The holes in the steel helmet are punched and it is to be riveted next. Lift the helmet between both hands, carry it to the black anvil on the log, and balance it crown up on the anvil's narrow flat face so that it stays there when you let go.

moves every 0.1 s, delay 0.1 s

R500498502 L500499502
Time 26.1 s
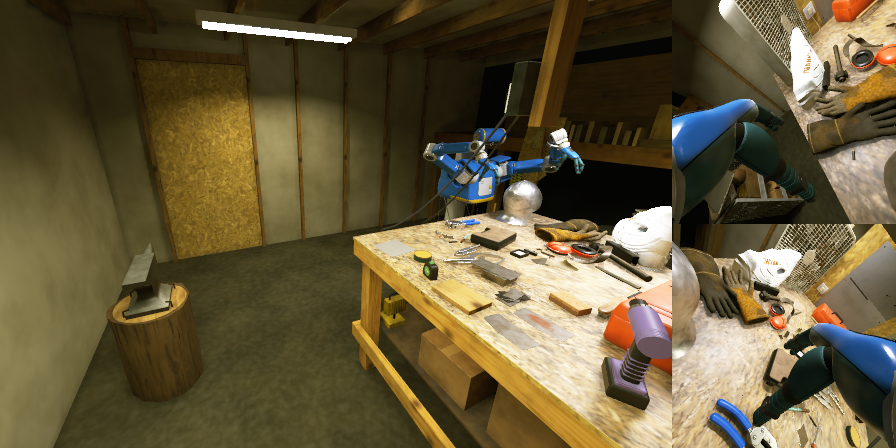C521 R730592683500600500547500412096t515488623i521606624m504606625e668558769 L855577697500600500453500588096t515512623i521394624m504394625e883579773

B496502495
B486506483
L500497504 B473513468
B461519453
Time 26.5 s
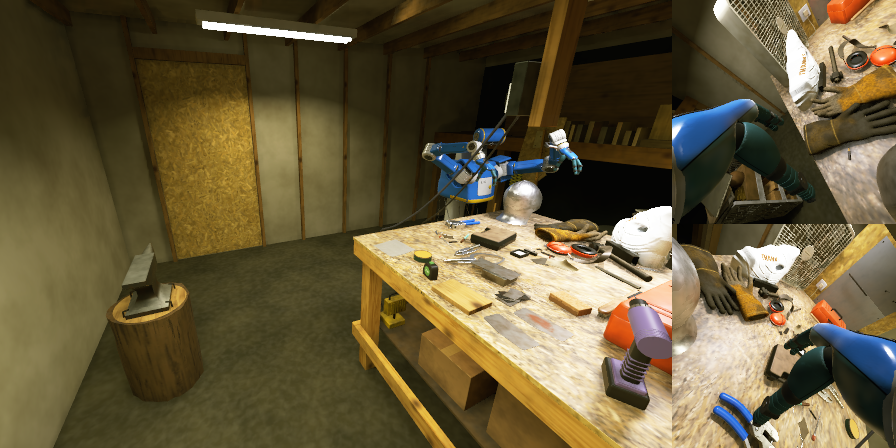C521 R725593687500600501544501410096t515488623i521606624m504606625e667558773 L851579697500600501456499590096t515512623i521394624m504394625e882579773

B453524442
B447527435
B446528434
R504499499 B449526437
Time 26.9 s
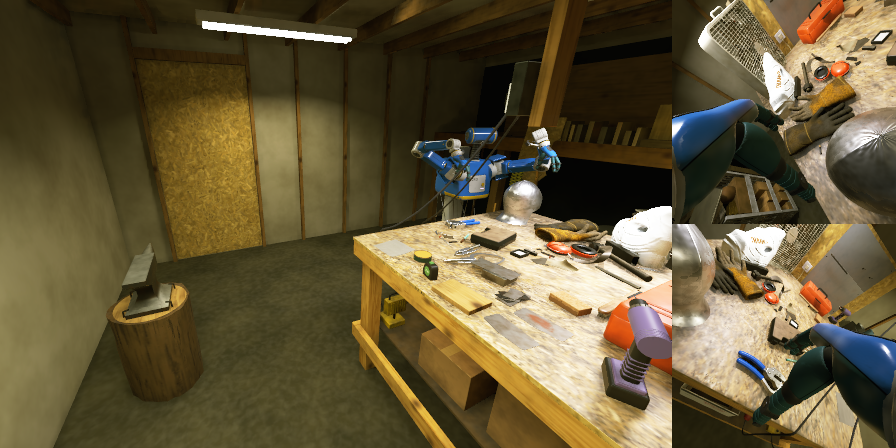C521 R701592722500600500528500404096t515488623i521606624m504606625e660558812 L827577711500600500472500596096t515512623i521394624m504394625e872579778

B457522446
B466517458
B478510474
hold
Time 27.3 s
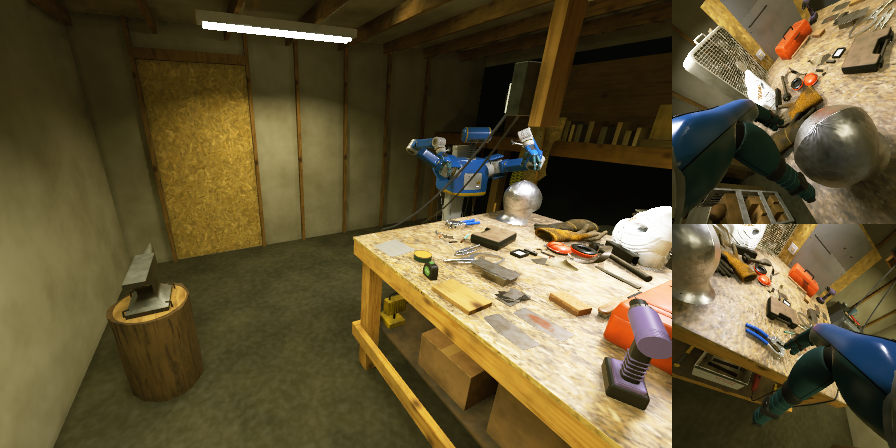C521 R689591751500600500515500401096t515488623i521606624m504606625e659558851 L812577723500600500485500599096t515512623i521394624m504394625e863579784

hold
hold
hold
hold
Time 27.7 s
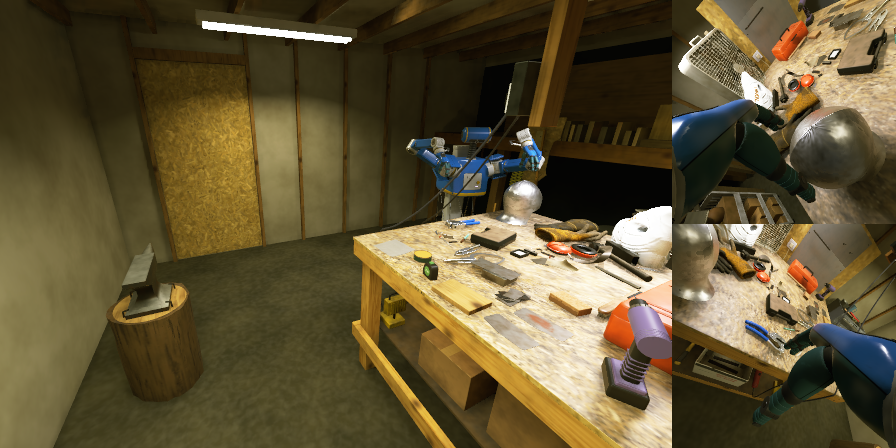C521 R687592753500600501513501401096t515488623i521606624m504606625e659558855 L809578722500600501487499599096t515512623i521394624m504394625e862579784

hold
hold
hold
hold
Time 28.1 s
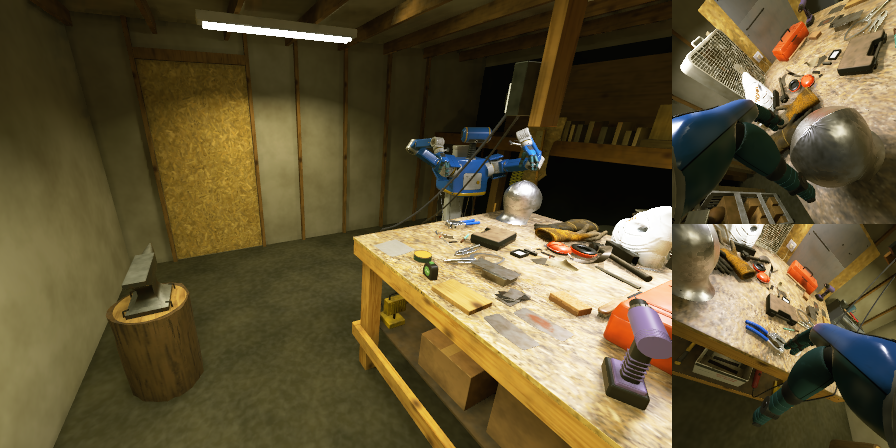C521 R687592754500600500513500401096t515488623i521606624m504606625e659558856 L809577724500600500487500599096t515512623i521394624m504394625e862579784

hold
hold
R510503495501500495500 L509503500499500505500e513505504
R521508487502500489500 L518510497497500511500e527513508
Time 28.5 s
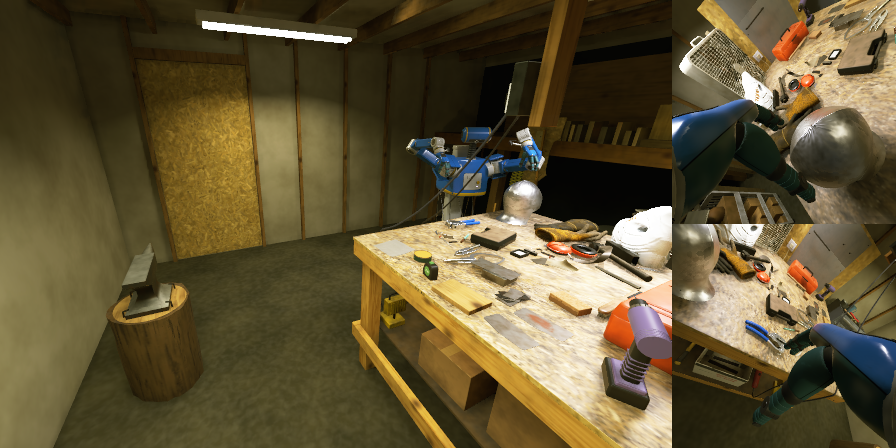C521 R687592753501600500513500401096t515488623i521606624m504606625e659558855 L809577723500600500487500599096t515512623i521394624m504394625e862579784

R531514479502500484500 L527517493496500517500e538525512
R535516476502500481500 L529520492496501519500
R536517475503499480500 L529520492496501520500
R536517476503499480500 L527520494496500520500
